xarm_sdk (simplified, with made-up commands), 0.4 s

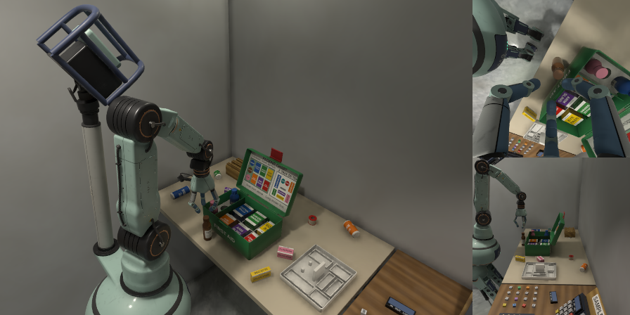R 255 85 184, -3 -4 -100, 100 0 -3, 41, tips 0 -29 147, 25 14 147, -24 14 146. Base. Camera -263 -696 962, 57 64 -51, 75 -67 -1
arm.set_servo_cartesian([255.2, 84.7, 184.4, -178.1, 2.3, 90.2])
arm.set_gripper_position(244)
arm.move_thumb(0.0, -28.7, 146.6)
arm.move_index(24.6, 13.9, 146.6)
arm.move_middle(-24.2, 14.4, 146.5)
base.move(0.0, 0.0, 0.0)

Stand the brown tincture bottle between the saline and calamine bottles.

arm.set_servo_cartesian([265.5, 93.1, 166.2, -179.8, 0.2, 90.3])
arm.set_gripper_position(251)
arm.move_thumb(0.0, -29.3, 146.6)
arm.move_index(25.3, 14.1, 146.6)
arm.move_middle(-24.7, 14.9, 146.4)
